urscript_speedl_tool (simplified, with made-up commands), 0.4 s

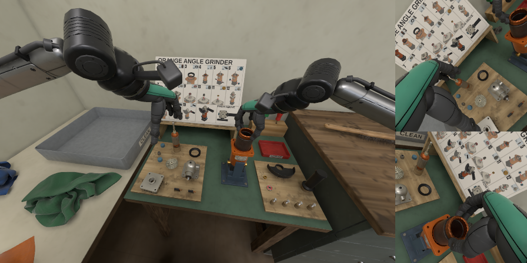R 159 277 332, 2 100 2, -45 -1 89, 40, tips 15 18 124, 24 73 125, 6 74 126, -10 43 56, -22 42 51. L -81 221 286, -2 100 0, -40 -1 -92, 96, tips 15 12 123, 21 -106 124, 4 -106 125, -13 -107 122, -28 -104 102. Base. Head 0 31. Camera 517, 0 64 77, 100 0 0

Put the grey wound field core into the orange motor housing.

right: speedl(in_tool([0.002, -0.001, 0.024, 0.00, 0.00, 0.00]), a=5)
right: rq_move(188)
right: set_thumb([0.000, 0.000, 0.000])
right: set_index([0.000, 0.000, 0.000])
right: set_middle([0.000, 0.000, 0.000])
right: set_ring([0.000, 0.000, 0.000])
right: set_little([0.000, 0.000, 0.000])
left: speedl(in_tool([0.000, 0.000, 0.000, 0.00, 0.00, 0.00]), a=5)
left: rq_move(0)
left: set_thumb([0.000, 0.000, 0.000])
left: set_index([0.000, 0.000, 0.000])
left: set_middle([0.000, 0.000, 0.000])
left: set_ring([0.000, 0.000, 0.000])
left: set_little([0.000, 0.000, 0.000])
set_base([0.000, 0.000, 0.000])
set_head([0.00, 0.00])
